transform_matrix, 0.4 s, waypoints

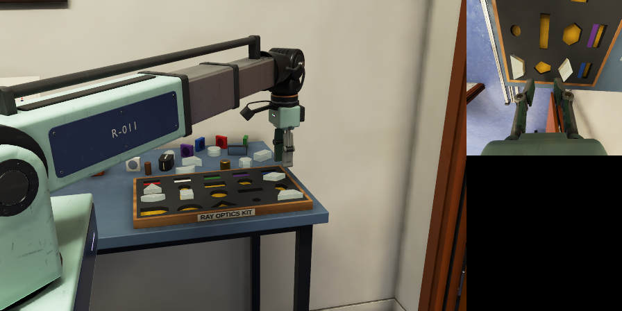R 569 491 96, 0 0 -100, -9 100 0, 36. Base. Camera 235 -493 462, 20 92 -33, 98 -21 -2
matrix: -0.996 -0.094 0.002 0.569 -0.094 0.996 -0.001 0.491 -0.002 -0.001 -1.000 0.096; gripper: 0.036
base: 0.000 0.000 0.000

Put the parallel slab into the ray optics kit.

matrix: -0.924 -0.382 0.001 0.586 -0.382 0.924 0.003 0.666 -0.002 0.003 -1.000 0.097; gripper: 0.042
